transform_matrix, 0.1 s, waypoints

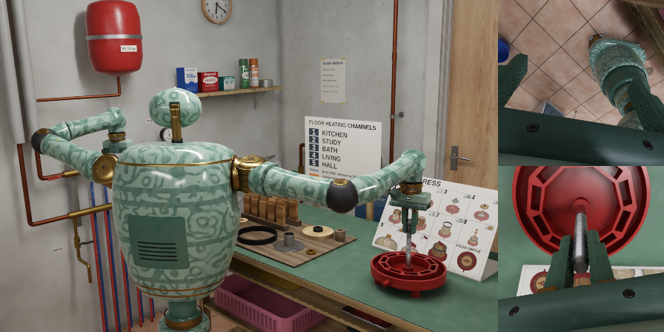R 113 -724 181, 0 0 -100, 42 91 0, 15. L 360 376 295, 0 0 -100, 0 -100 0, 110. Base. Camera -1390 -565 714, 95 22 -21, 22 -98 -3
right matrix: -0.907 0.421 -0.003 0.113 0.421 0.907 -0.001 -0.724 0.003 -0.002 -1.000 0.181; gripper: 0.015
left matrix: 1.000 0.001 -0.001 0.360 0.001 -1.000 0.000 0.376 -0.001 0.000 -1.000 0.295; gripper: 0.110
base: 0.000 0.000 0.000

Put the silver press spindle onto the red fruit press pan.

right matrix: -0.771 0.637 -0.004 0.114 0.637 0.771 -0.008 -0.725 -0.002 -0.009 -1.000 0.182; gripper: 0.000
left matrix: 1.000 0.001 -0.001 0.361 0.001 -1.000 0.000 0.376 -0.001 0.000 -1.000 0.295
base: 0.000 0.000 0.001
